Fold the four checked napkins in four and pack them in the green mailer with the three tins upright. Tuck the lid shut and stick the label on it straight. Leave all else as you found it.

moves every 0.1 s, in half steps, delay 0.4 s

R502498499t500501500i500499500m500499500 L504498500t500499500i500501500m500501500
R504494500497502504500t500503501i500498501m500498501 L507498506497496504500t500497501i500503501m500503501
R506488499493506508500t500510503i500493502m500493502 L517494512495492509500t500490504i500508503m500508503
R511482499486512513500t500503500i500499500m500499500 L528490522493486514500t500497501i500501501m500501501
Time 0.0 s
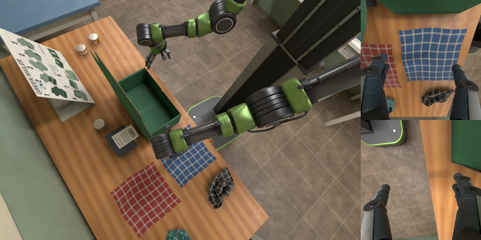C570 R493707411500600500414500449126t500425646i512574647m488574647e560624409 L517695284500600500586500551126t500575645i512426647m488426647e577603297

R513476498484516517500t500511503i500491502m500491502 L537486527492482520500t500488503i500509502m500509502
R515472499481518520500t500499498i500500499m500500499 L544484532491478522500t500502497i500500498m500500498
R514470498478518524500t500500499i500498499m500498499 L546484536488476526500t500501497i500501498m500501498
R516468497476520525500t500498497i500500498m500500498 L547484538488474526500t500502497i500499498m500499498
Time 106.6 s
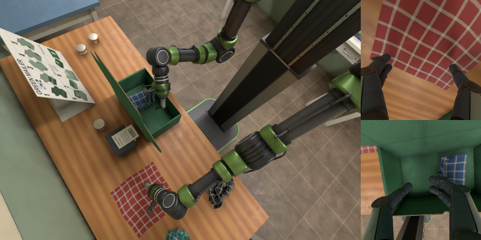C570 R491689334476594475442506581033t500474646i512524647m488524646e571659399 L498723234501600500413501549123t500570645i512431647m488431646e579633271

L499516503
L502510504e452430469
L504504503e461440474
Le480466485
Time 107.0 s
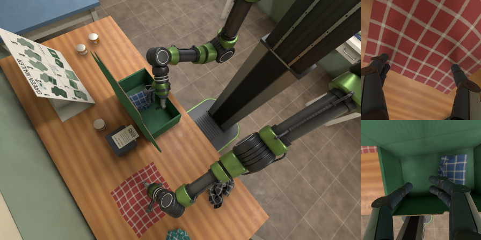C570 R491689334476594475442506581033t500474646i512524647m488524646e571659399 L497727234501600499413501549126t500574645i512427646m488427646e575628269

hold
hold
hold
L508500507500500500500e531550523
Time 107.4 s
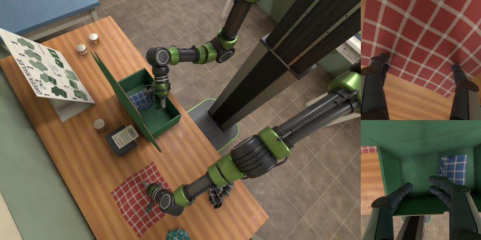C570 R491689334476594475442506581033t500474646i512524647m488524646e571659399 L497728234500600499413501549126t500575645i512426646m488426646e568619264

L516500515e563594545
L528498522
L540498528
L543498530
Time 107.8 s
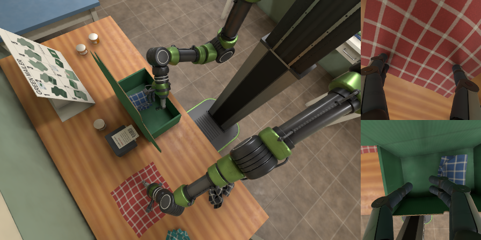C570 R491689334476594475442506581033t500474646i512524647m488524646e571659399 L497728234500600500413500549126t500576645i512426646m488426646e569620265

L542498529t500499501
L538498529
L534498526
L531500523t500499500
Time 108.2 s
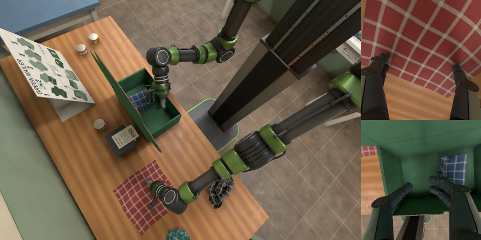C570 R491689335476594475442506581033t500474646i512524647m488524646e571659399 L502728238500600500413500549126t500576645i512426646m488426646e582637274

L526500518
L517500512
Lt500499500
hold
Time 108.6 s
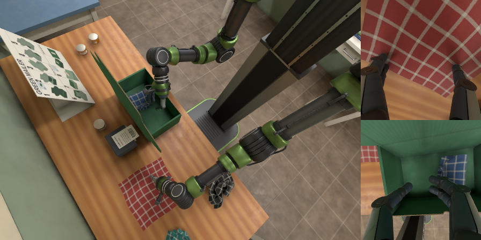C570 R491689334476594475442506581033t500474646i512524647m488524646e570659399 L507728242500600500413500549126t500575646i512426646m488426646e590644280

hold
L504500503
L507500506500498500500
L511500508
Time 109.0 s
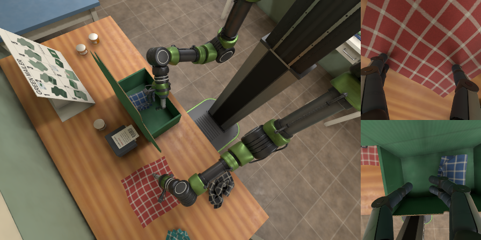C570 R491689334476594475442506581033t500474646i512524647m488524646e570659399 L509728244500600500413500549126t500575645i512426646m488426646e593646281

L511500510501496502500
L515500513
L518500516503496501500
L523500520t500501500
L526500523500496500500t500501500i500501500
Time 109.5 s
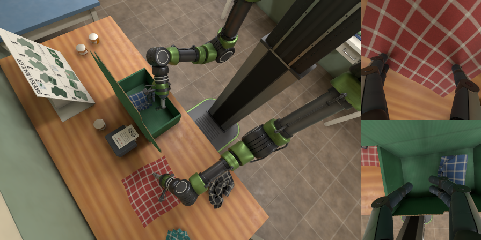C570 R491689334476594475442506581033t500474646i512524647m488524646e570659399 L510728244500600500412500548126t500575645i512426646m488426646e594647282

L533500527m500501501
L537500531
L542500533501498502500
L544500537
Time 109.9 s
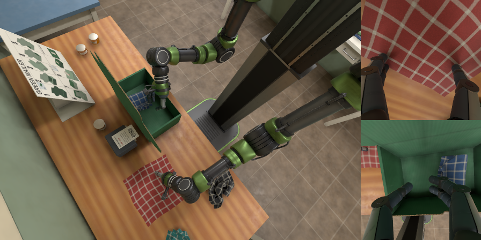C570 R491689334476594475442506581033t500474646i512524647m488524646e570659399 L513728247500600501411500547126t500575645i512425646m488426646e598650285

L547500539501496502500
L551500542
L555502545500496500500
L555500545m500502500
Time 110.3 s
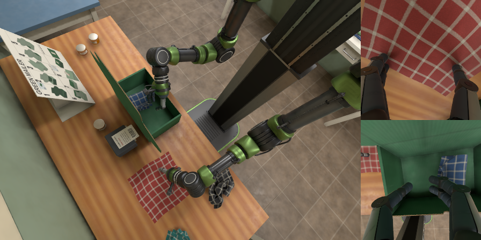C570 R491689335476594475442506581033t500474646i512524647m488524646e570659399 L519728252500600500411500545126t500576645i512426646m488425647e606653291

L555500547
L557500546503498501500
L557500546503496501500
L557500546
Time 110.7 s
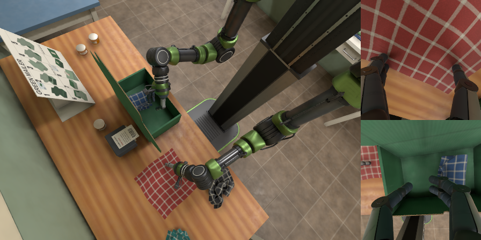C570 R491689334476594475442506581033t500474646i512524647m488524646e570659398 L528728259500600500410500544126t500576645i512426646m488426647e616657297

L557500546
L557502546500498500500m500499500
L555502545
L552500544500498500500i500499500
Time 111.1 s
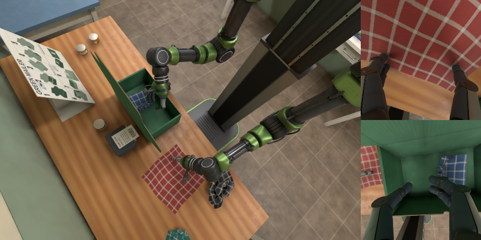C570 R491689334476594475442506581033t500474646i512524647m488524646e570659398 L537728267500600501409499542126t500576645i512426646m488427647e626659304

L550500540
L549500539500498500500
L546500536
L542500533501498502500i500501500
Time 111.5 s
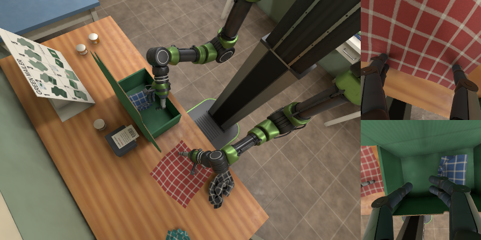C570 R491689335476594475442506581033t500474646i512524647m488524646e570659398 L546728274500600500409500542126t500576645i512426646m488426646e635659310

L537500531
L533500527
L528500522500498500500
L524502518
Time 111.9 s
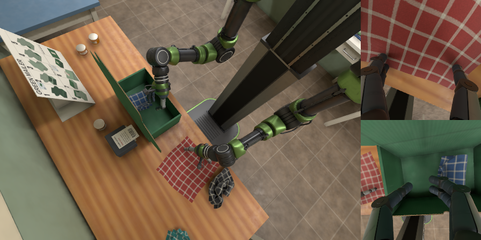C570 R491689334476594475442506581033t500474646i512524647m488524646e570659398 L553728280500600500409500541126t500576645i512425646m488426646e644658314

L515500513
L508500507i500500501
Lm500501501
hold
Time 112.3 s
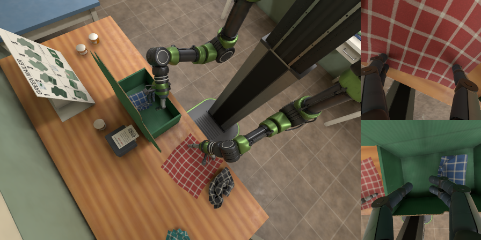C570 R491689334476594475442506581033t500474646i512524647m488524646e570659398 L558728284500600500408500540126t500576645i512426646m488426646e649657317

Li500501500
hold
L503500501500502500500i500501500m500501500
L504500503i500501500
L507500506497506499500
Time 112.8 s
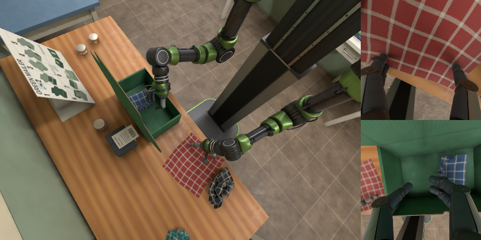C570 R491689334476594475442506581033t500474646i512524647m488524646e570659398 L559728285500600500408500540126t500576645i512425647m488426647e650657317

L508500507497508499500
L511500510498510501500
L515500513500510500500t500499500
L517500516500512500500
L520500519500512500500
